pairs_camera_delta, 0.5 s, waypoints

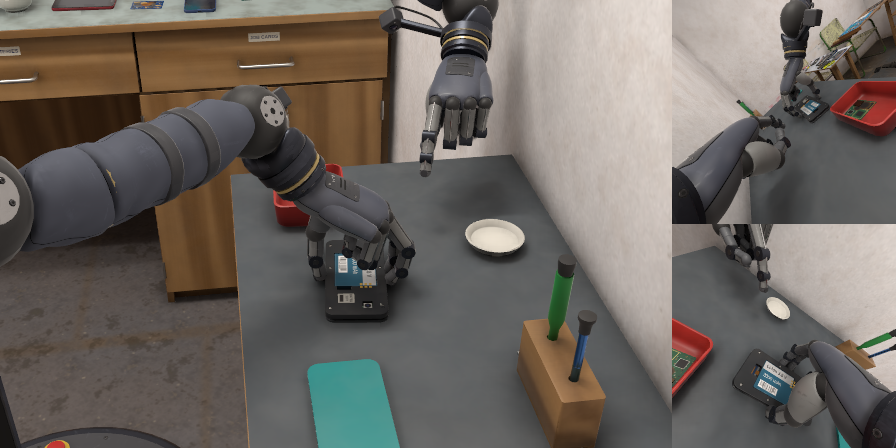R 22 51 989, 2 83 56, 100 -1 -2, 64, tips 15 7 124, 24 86 125, 7 86 126, -10 43 56, -22 42 51. L 132 -78 1105, -6 97 24, 18 -23 96, 0, tips 32 -78 94, 29 -110 121, 5 -41 64, -10 -38 59, -22 -37 55. Base. Camera 1489, -1 -83 -56

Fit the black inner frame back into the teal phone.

R: position x=-4 y=+2 z=-2 rotation rx=+0.6 ry=-1.0 rz=-0.7 grip=-15 thumb thumb_x=+2 thumb_y=+12 thumb_z=+0 index index_x=+0 index_y=-6 index_z=+0 middle middle_x=+0 middle_y=-6 middle_z=-1 ring ring_x=+0 ring_y=+0 ring_z=+0 little little_x=+1 little_y=-1 little_z=+1 | L: thumb thumb_x=+0 thumb_y=+0 thumb_z=+0 index index_x=+0 index_y=+1 index_z=+0 middle middle_x=+0 middle_y=+0 middle_z=+0 ring ring_x=+0 ring_y=+0 ring_z=+1 little little_x=+0 little_y=+0 little_z=+0 | base forward=+0 left=+0 turn_left=+0.0
